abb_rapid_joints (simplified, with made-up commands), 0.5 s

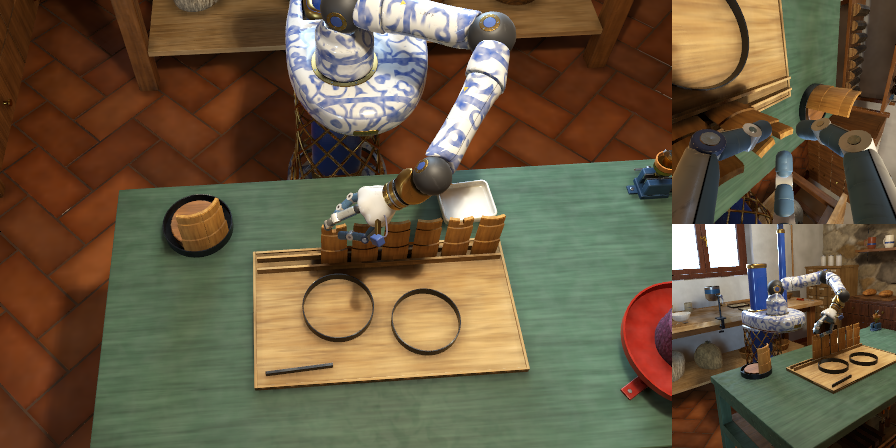R joints -63 78 -75 102 33 56 115, 501 -51 179, -5 -72 -69, -60 -53 60, 29, tips 0 -22 147, 19 11 147, -20 12 146. Torso joints 582. Base. Camera 1311 -118 1442, -54 4 -84, 8 100 0
MoveAbsJ [-63.3,78.1,-74.8,101.7,32.8,56.0,115.1], v10, fine, tool0;
g_MoveTo 29.3;
Set_thumb [0.0,-22.5,146.5];
Set_index [19.3,11.1,146.5];
Set_middle [-20.1,11.6,146.4];
Set_torso [581.9];
Set_base [0.0,0.0,0.0];

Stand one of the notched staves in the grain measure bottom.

MoveAbsJ [-61.3,80.2,-72.1,102.0,34.6,52.5,115.2], v80, fine, tool0;
g_MoveTo 17.7;
Set_thumb [0.0,-15.0,146.6];
Set_index [14.0,8.3,146.6];
Set_middle [-14.7,8.9,146.5];
Set_base [-0.1,-0.1,0.0];
